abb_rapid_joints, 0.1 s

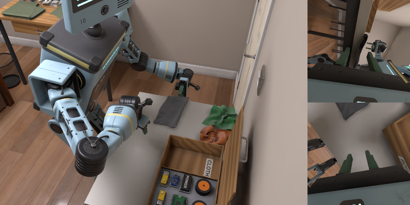R joints 109 49 -104 141 70 -68 24, 322 -129 116, 8 25 -96, 94 -33 0, 40. L joints 33 25 -1 63 113 -100 -15, 422 254 -3, 1 -100 0, -1 0 100, 52. Torso joints 436. Base. Camera 643 -932 1096, -22 69 -69, 96 29 -2
T_ROB_R: MoveAbsJ [109.4,49.3,-103.5,141.1,69.6,-67.6,24.0], vmax, fine, tool0;
T_ROB_R: g_MoveTo 40.0;
T_ROB_L: MoveAbsJ [33.5,25.2,-0.5,62.9,113.1,-100.4,-15.3], vmax, fine, tool0;
T_ROB_L: g_MoveTo 51.8;
Set_torso [436.4];
Set_base [0.0,0.0,0.0];

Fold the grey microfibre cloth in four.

T_ROB_R: MoveAbsJ [109.5,49.3,-103.6,141.1,69.5,-67.6,24.0], vmax, fine, tool0;
T_ROB_L: MoveAbsJ [33.3,25.3,-0.4,63.7,113.2,-100.3,-14.8], vmax, fine, tool0;
